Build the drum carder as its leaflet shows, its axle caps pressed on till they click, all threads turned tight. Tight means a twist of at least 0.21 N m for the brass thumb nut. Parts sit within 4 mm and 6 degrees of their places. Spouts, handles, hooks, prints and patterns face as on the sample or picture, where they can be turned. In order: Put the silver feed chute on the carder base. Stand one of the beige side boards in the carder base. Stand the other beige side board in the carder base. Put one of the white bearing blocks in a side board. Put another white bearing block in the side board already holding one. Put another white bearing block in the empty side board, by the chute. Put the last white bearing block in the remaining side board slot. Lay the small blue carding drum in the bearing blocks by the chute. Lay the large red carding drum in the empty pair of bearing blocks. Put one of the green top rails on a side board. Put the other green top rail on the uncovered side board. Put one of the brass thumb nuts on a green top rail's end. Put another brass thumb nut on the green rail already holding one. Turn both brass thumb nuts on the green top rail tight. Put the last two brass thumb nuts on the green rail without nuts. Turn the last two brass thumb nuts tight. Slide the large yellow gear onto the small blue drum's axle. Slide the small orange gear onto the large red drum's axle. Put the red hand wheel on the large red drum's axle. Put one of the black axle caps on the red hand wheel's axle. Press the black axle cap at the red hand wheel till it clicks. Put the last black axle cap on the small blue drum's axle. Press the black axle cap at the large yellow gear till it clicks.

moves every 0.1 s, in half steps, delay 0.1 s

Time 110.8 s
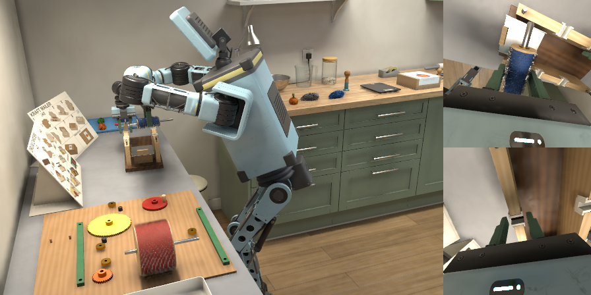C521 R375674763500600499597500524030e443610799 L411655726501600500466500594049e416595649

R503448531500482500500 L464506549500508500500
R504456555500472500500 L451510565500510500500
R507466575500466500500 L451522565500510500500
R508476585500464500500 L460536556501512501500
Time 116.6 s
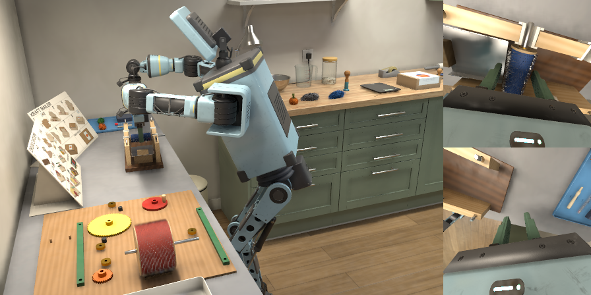C521 R379660819500600500426500568029e457607822 L397677744501600501477500597062e416611670

L500454500
L500454500500502500540
L494446497500508500540
L482442493500518500540
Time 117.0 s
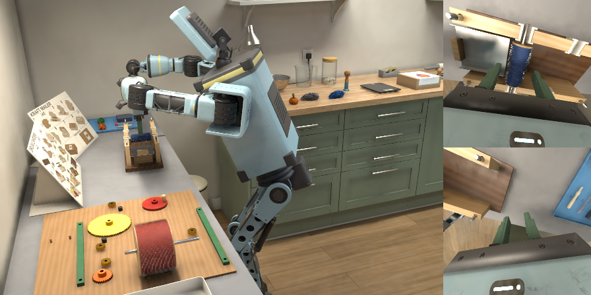C521 R379660819500600500426500568029e457607822 L396666743501600501481499598086e417606669

L459450484500526500531
L438462474500532500500
L424474468499534501500
L421482468499534501500
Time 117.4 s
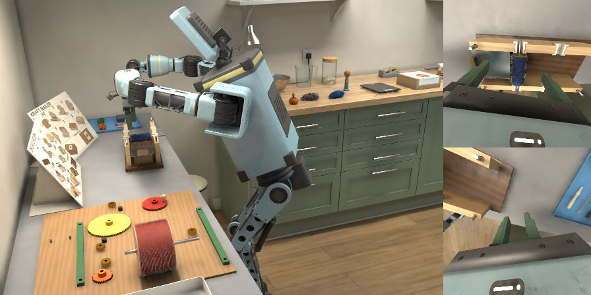C521 R379660819500600500426500568029e457607822 L382658738500600500505500600110e417603669

L434488473500528500500
L449492480500528500500
L473496490500552500500
L492500497500580500500
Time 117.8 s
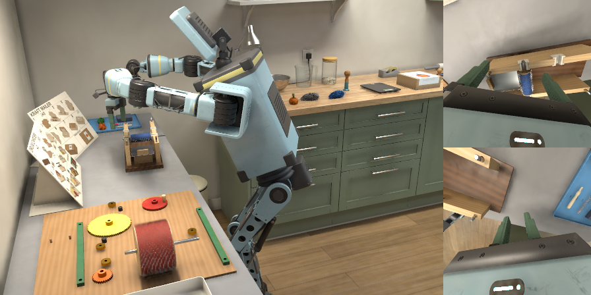C521 R379660819500600500426500568029e457607822 L374657734501600500529500596110e418604671

L499500499500592503500
L500500500500596503500
L500500500500596500500
L500500500499596499500
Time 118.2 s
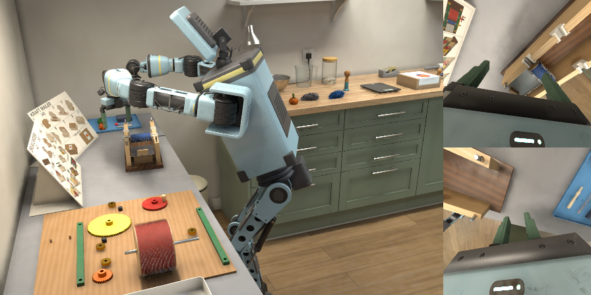C521 R379660819500600500426500568029e457607822 L373657734500600500584500554110e418605671

L500500500500596500500
L500500500500596500500
L500500500500596500500
L500500500500596500500
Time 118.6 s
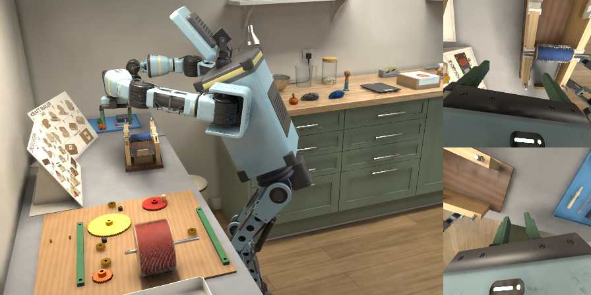C521 R379660819500600500426500568029e457607822 L373657734500600500597500478110e417606671

L500500500500594500500
L500500500500588500500
L500500500500556500500
L500500500499522499500
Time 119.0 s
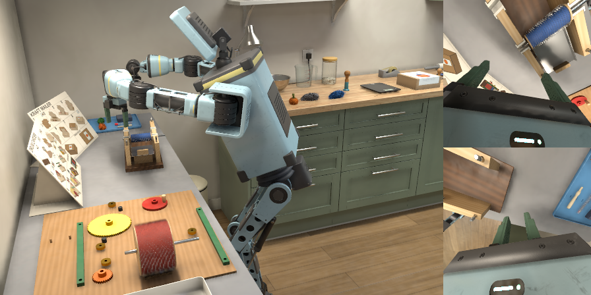C521 R379660819500600500426500568029e457607822 L373657734499600500574501433110e417606671

hold
hold
B500501501
B499504508
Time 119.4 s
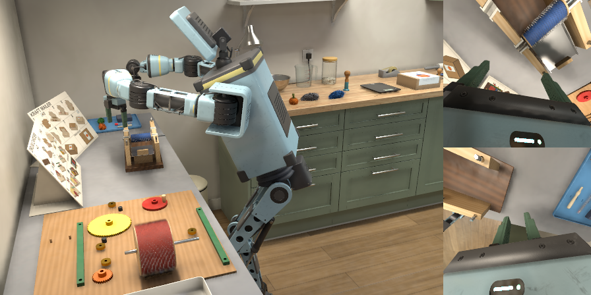C521 R379660819500600500426500567029e457607822 L373657734500600500574500432110e417606671

B497509520
L499500496 B495515535
B493522548
B492527559
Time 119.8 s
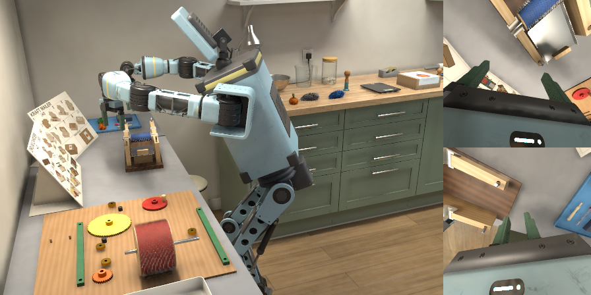C521 R370661799500600500420500560029e447607809 L372657714500600499580500440110e422606655

B491530567
B490532572
R501500501 B489532574
B489531572
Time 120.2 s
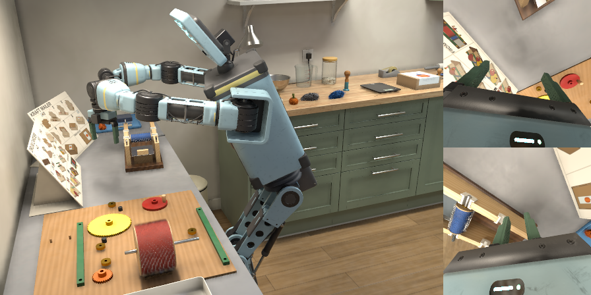C521 R355661744500600500408500540029e429607777 L377657662500600500592500460110e437606621

B490530568
B492527560
B493522550
B495516537
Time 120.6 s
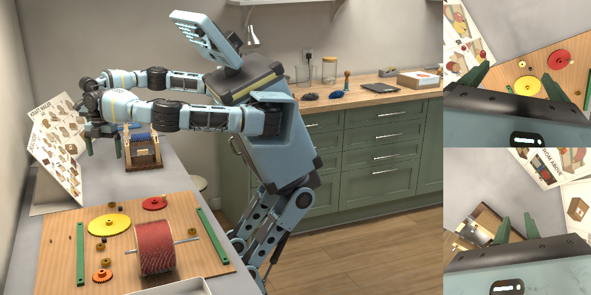C521 R352660707500600500403500525029e419607747 L387657629500600500597500475110e455606595

B497510523
B499504510
B501504509
B503509521
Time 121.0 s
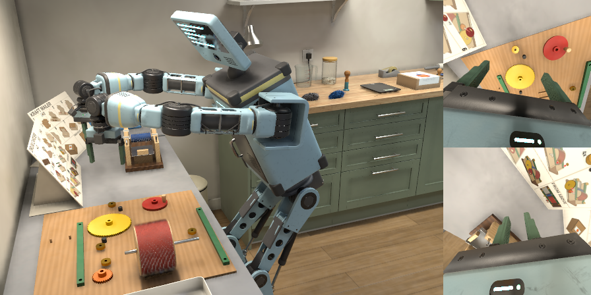C521 R352661695500600500402500520029e417607738 L391657619500600499598500480110e461606588

B505517537
B506524550
B506529561
B507532569
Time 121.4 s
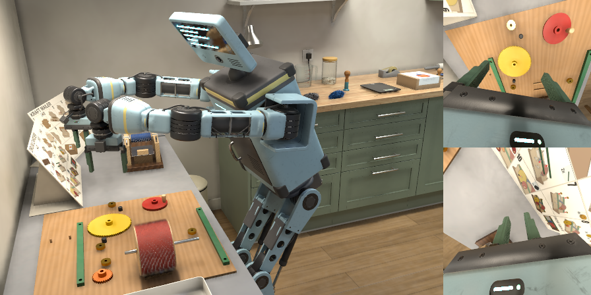C521 R352661661500600500400500506029e410607712 L400657591500600500600500494110e474606570

B507534573
B507534573
B507533571
B507531566
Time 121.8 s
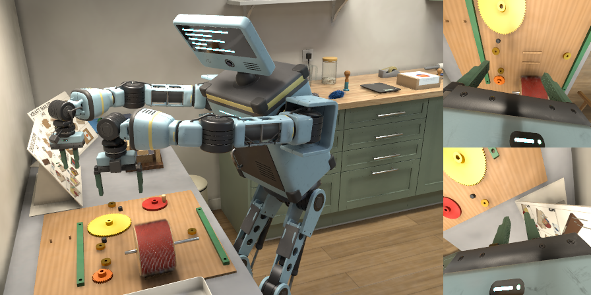C521 R361661607500600500401500485029e407607670 L423657549500600500599500515110e500606544

B506527558
B505521547
B503515533
B502508519
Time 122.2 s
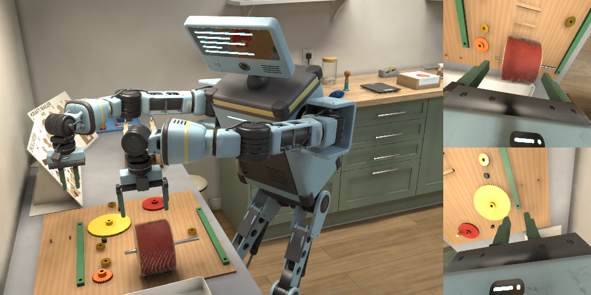C521 R374660571500600500405500470029e410607642 L445657523500600500595500530110e520606531

hold
hold
hold
hold
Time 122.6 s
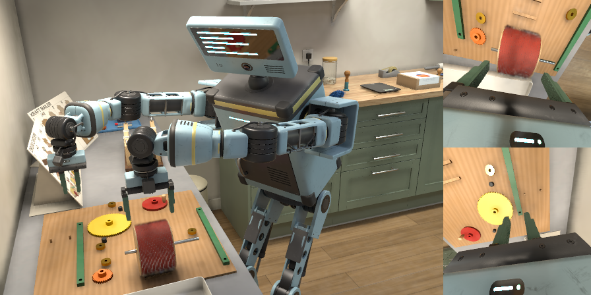C521 R374661571500600500405500470029e410607640 L445657524500600500595500530110e522606530

hold
hold
hold
hold
R500532500 L500516500
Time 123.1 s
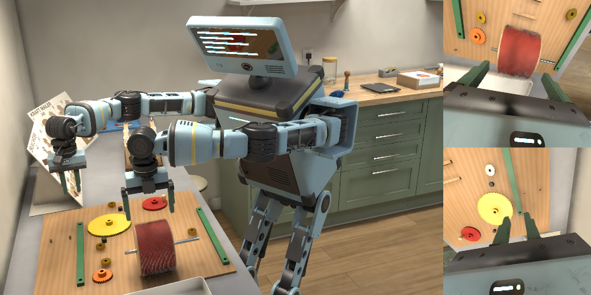C521 R374660571500600500405500469029e410607640 L445657523500600500595500530110e522606530

R501564499 L503532500
R500592500 L503528500
R500602500 L500510500
R501604501 L499502501
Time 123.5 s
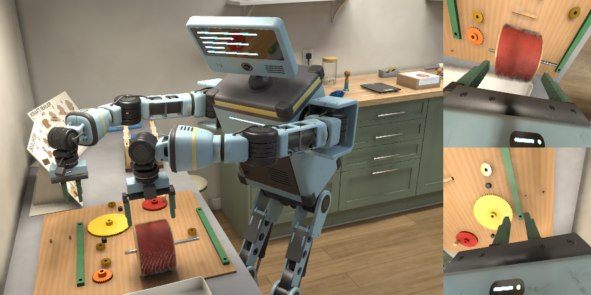C521 R375678571500600500405500469029e410616640 L446661523500600500595500531110e522608529

R501592501
R500570500
R501548499
R501526499
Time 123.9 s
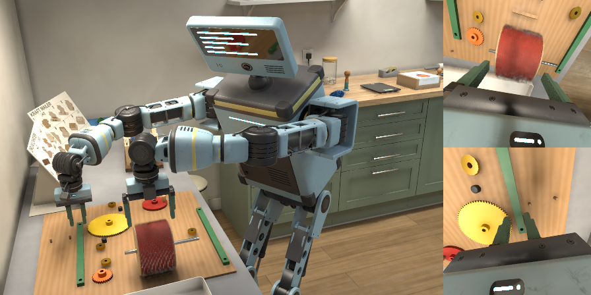C521 R375694571500600500405500469029e411623638 L445662523500600500595500531110e522609529

R500512503
R499502501 L500500500
hold
hold
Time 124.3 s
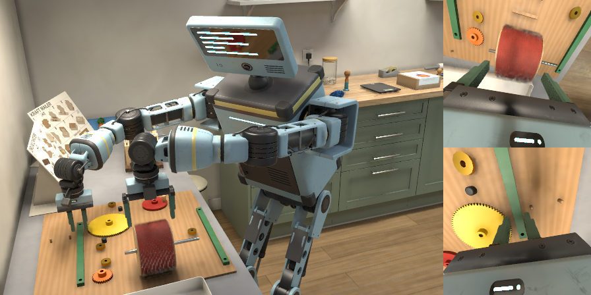C521 R375695571500600500405500469029e411624638 L445661523500600500595500530110e522608530

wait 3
R497500500
hold
R500500500
hold
L500502500
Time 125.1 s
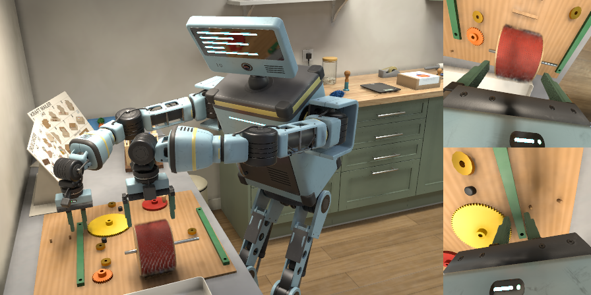C521 R375695571500600500405500469029e411624638 L445662523500600500595500530110e522609530

R496508501 L499514501
R494516503 L497526503
R496522501 L497530503
R497520500 L497528500
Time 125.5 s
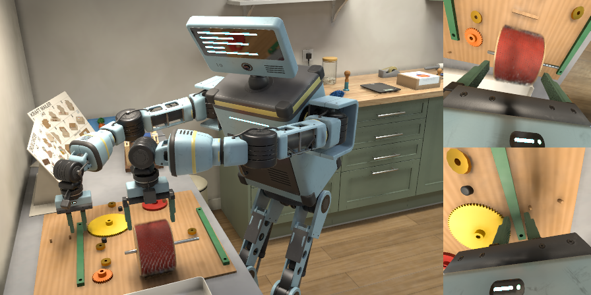C521 R374698571500600500405500470029e411626637 L445666524500600500595500530110e522611530

R503518500 L499528499
R503514500 L500530500
R501508501 L500530500
L500530500
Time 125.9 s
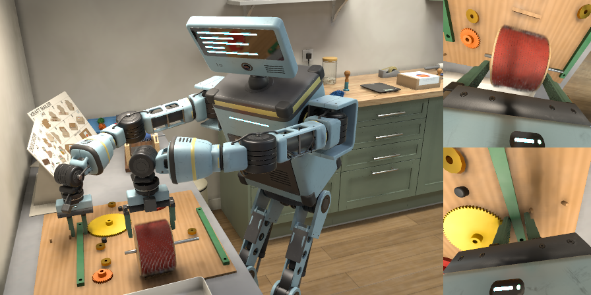C521 R374701571500600500405500469029e412627637 L445673524500600500595500530110e522614530

L500530500
L500526500
L500516500
hold
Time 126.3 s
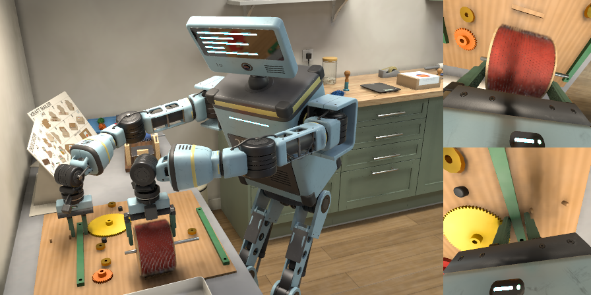C521 R374701571500600500405500469029e412627637 L445677524500600500595500530110e521617530

hold
hold
R500500500500500500471 L500500500500500500460
L500500500500500500460
L499500499500500500460
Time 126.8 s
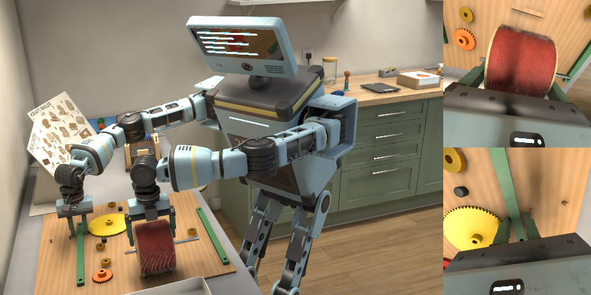C521 R374701571500600500405500469021e412627637 L445678524500600500595500530100e522617529

L499498499500500500490
R500494500 L500492500500500500490
R500480500 L500476500500500500490
R501464499500504500500 L500462500500498500500
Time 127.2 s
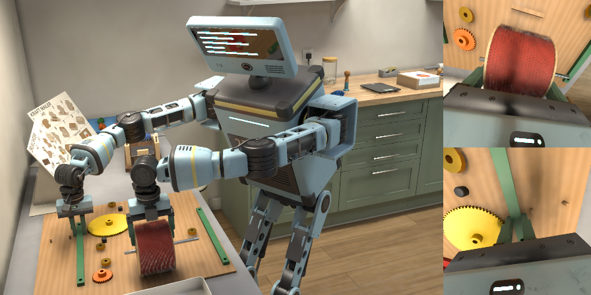C521 R374699571500600500405500469019e411626637 L445677524501600500595499530100e522617529

R506454503500510500500 L500452503499494501500
R520448506500518500500 L503448506499486501500
R540442512500526500500 L504448510500476500500
R558442516500532500500 L504452516500468500500
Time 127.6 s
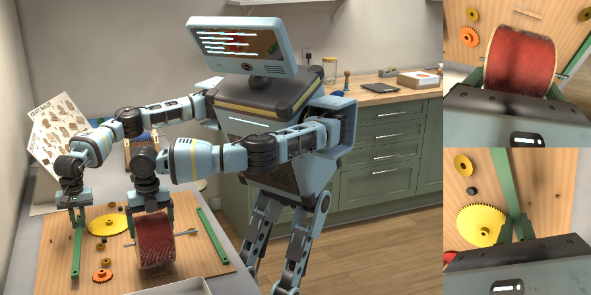C521 R377690572499600500402499479019e409620643 L445669524500600500593500538100e522612529

R568446520500534500500e486460554 L507458518500464500500
R573452520499534499500e488464545 L507458516500462500500
R576454520499534499500 L506458514500462500500
R578458522500536500500 L507460516500464500500
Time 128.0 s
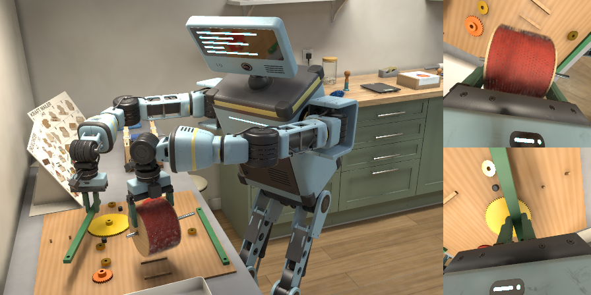C521 R391679576499600499400499504019e406613653 L446661528501600500579500561100e523607529

R578458522501536499500 L507460516499464501500
R578458522501534499500 L507458516499464501500
R578458522500534500500 L507458516500464500500
R576460520500534500500 L507458516500462500500
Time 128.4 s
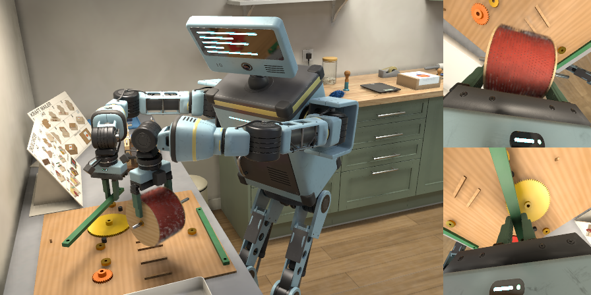C521 R410669581499600500405499532019e405608659 L448652531500600500556500583100e524603528

R576458520499536499500 L506460517500462500500
R569464519499532499500e503472509 L506458514500464500500
R556470515500526500500e503476503 L507458516500464500500
R538480510500538500500 L507460516500464500500
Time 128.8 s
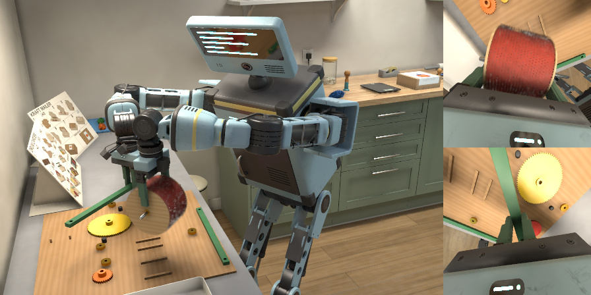C521 R424661585499600500416499553019e406603661 L449645534501600500531500595100e525599529

R518490504500566500500 L506460514500464500500
R503496500500590500500 L504466513500472500500
R500500500497596500500e501492501
R500500500497596500500
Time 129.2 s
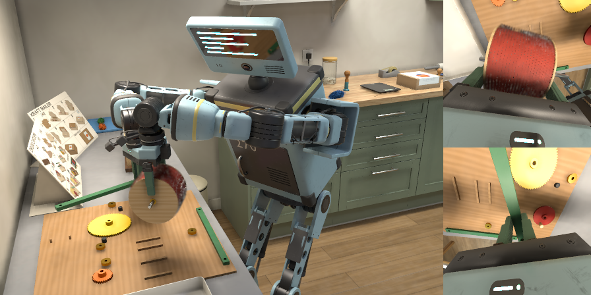C521 R426660586500600500459500591019e406602660 L450639537501600500512500599100e525596529

R500500500499596501500
R500500500499596501500
R500498500499596501500e501490501
R500498500500576500500
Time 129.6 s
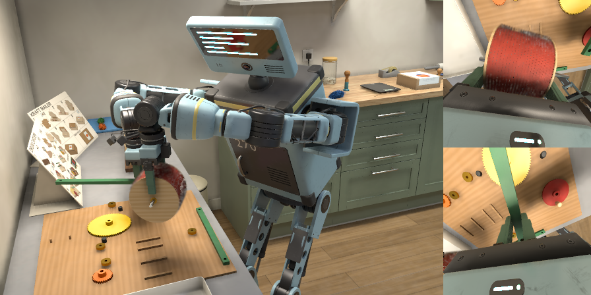C521 R426660586499600500529500596019e406601661 L450640536501600500512500599100e525596529

R500500500500538500500
hold
hold
hold
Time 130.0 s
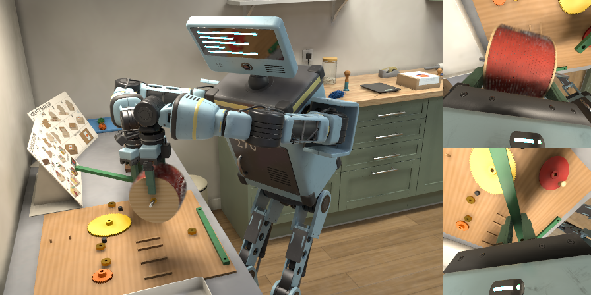C521 R426660586500600500545500589019e406600661 L450640536501600500512500599100e525596529

R501498501
hold
R503498503 L500492503
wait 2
L501492501
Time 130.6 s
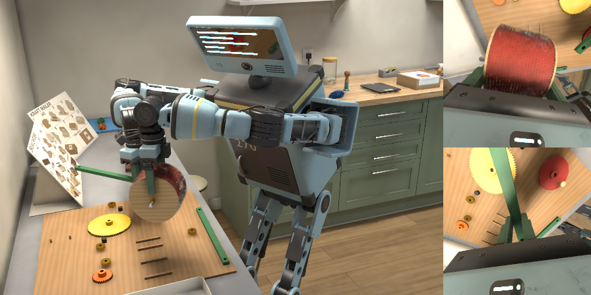C521 R426660586500600500545500589019e406600661 L450639537501600500512500599100e525596530

hold
B500499499
L501494501500498500500 B499496491
B496490477
B493483461
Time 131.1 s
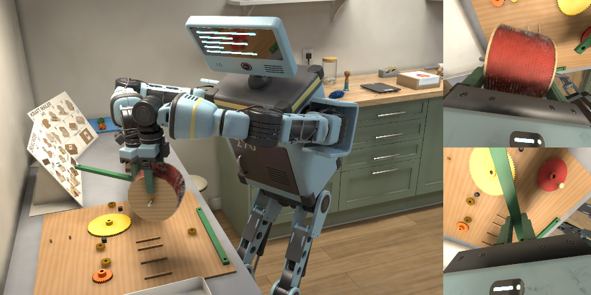C521 R423660593499600501548500587019e406600666 L444640543501600501516499599100e521595532

B491477447
B489473436
L500492503 B488470431
B488470431
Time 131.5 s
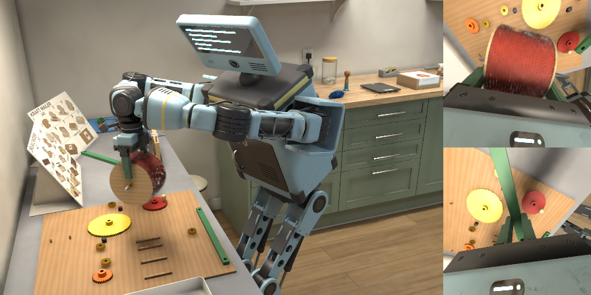C521 R412660624500600500562500578019e408600702 L425640571501600500532499595100e497596549

B489472435
L503492500 B490476442
R503498497501502501500 B492481454
R503498497 B495487469
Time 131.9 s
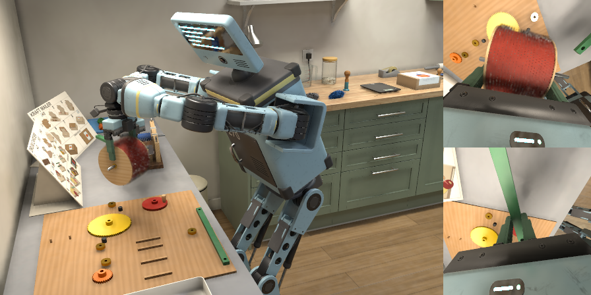C521 R407660658500600500575500566019e416600735 L410639604501600500548500588100e477595569

B498494485
B500496490
B501491481
B501483464
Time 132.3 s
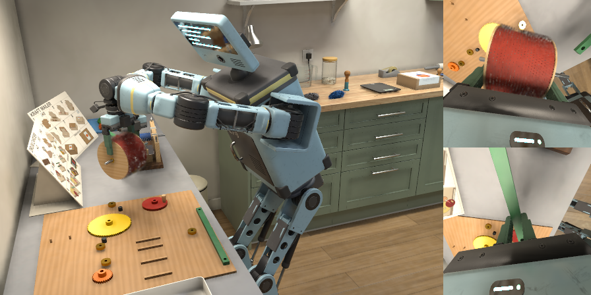C521 R406660666499600501579500562019e419600743 L406640611501600500552499585100e472595574

B501476449
B501471438
B500468432
B500467430
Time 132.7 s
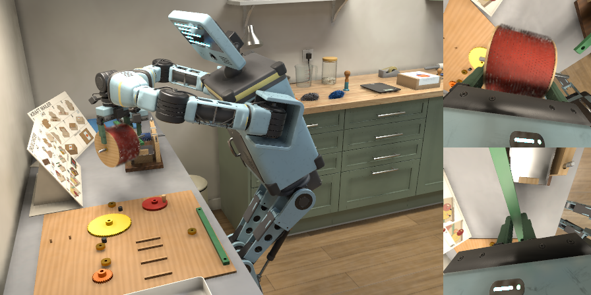C521 R403660705500600500589500545019e430600773 L393640652501600500568499573100e452595598

B501469433
B501473441
B500478452
B500485467
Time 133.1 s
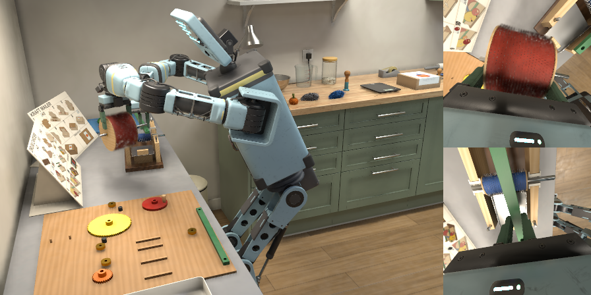C521 R407660735500600500595500531019e446600801 L388640684501600499579500562100e437595625

B500493484
B502496491
B504493483
B507486466
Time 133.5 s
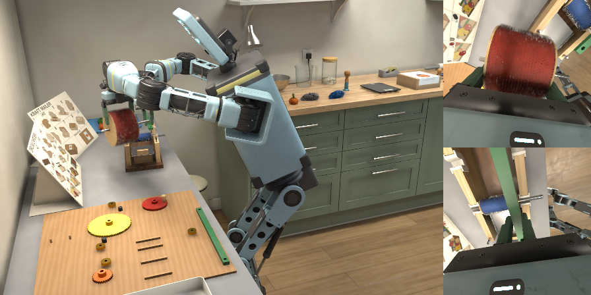C521 R409660742500600501597500526019e451600808 L387639692501600500581499558100e433595632

B510479450
B512474438
B513471431
B514470430
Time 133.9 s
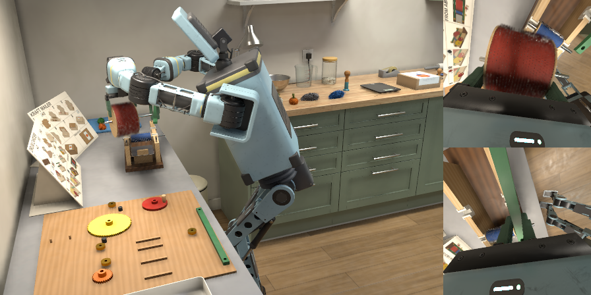C521 R414660773500600501600500509019e467600830 L385640728501600499590499543100e420595660

B513472433
B512475440
B509479451
B507485465
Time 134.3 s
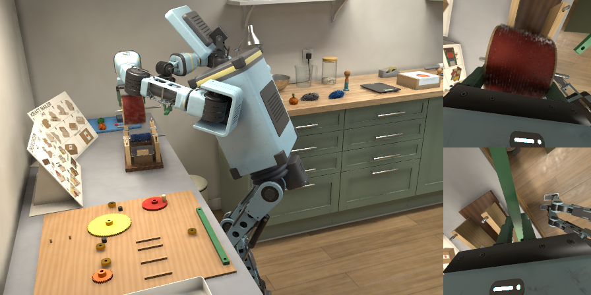C521 R426660804500600500600500491019e489600850 L389640764501600499597500526100e411595691

B503493482
hold
hold
hold
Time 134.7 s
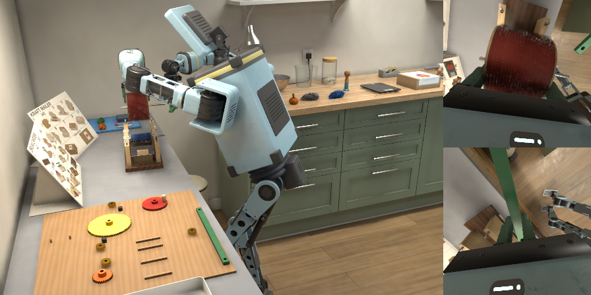C521 R429660808500600501599500488019e493600852 L391639769501600499597500523100e410595696

hold
hold
hold
hold
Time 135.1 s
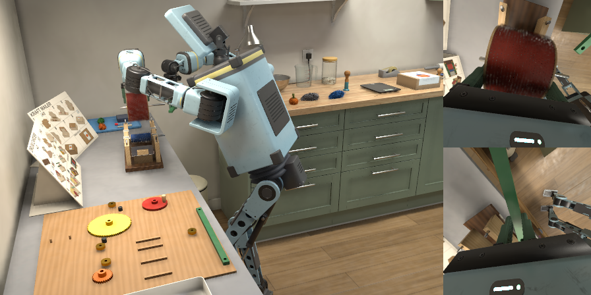C521 R429660808500600501599500488019e493600852 L391640770501600499597500523100e410595696

R503498500 L501496501
R517500511500504500500 L506506514500502500500
R534500523500508500500 L510518524500504500500
R548500531500512500500 L510524521500504500500
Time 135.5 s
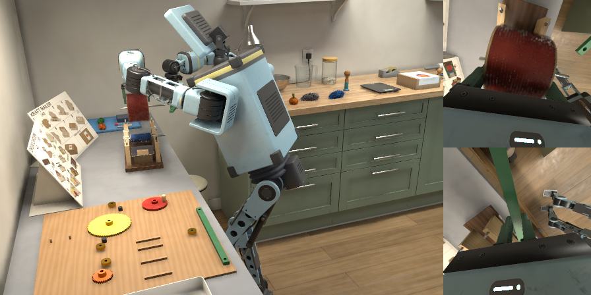C521 R432660810500600501599500485019e496601854 L392642772501600499598499522100e411597698

R554498534500514500500 L506522511
R545498529500512500500 L501512501
R532498521501508499500 L501502499
R518498513501504499500
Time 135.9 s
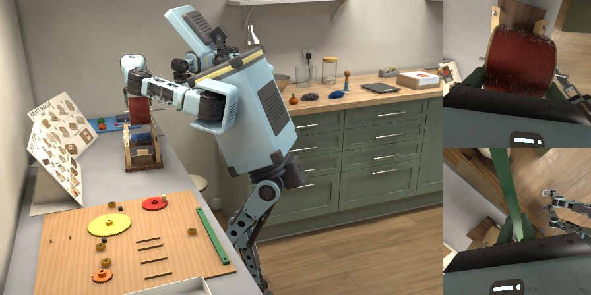C521 R441660817500600501597500477019e507602858 L392647774501600499598499521100e411599699

hold
hold
hold
hold
R501500499 L496486484
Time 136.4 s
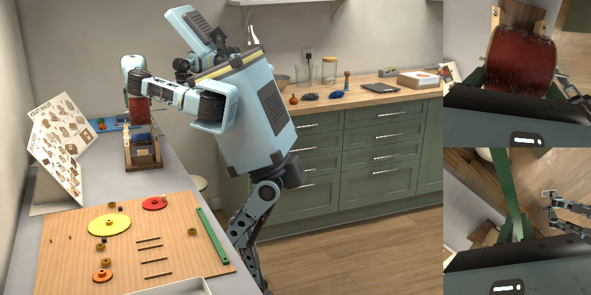C521 R442660817500600501597500476019e508603859 L392647774501600499598499521100e411599699

L495484472501498501500
L493492473501496501500
L497506486
L500508494
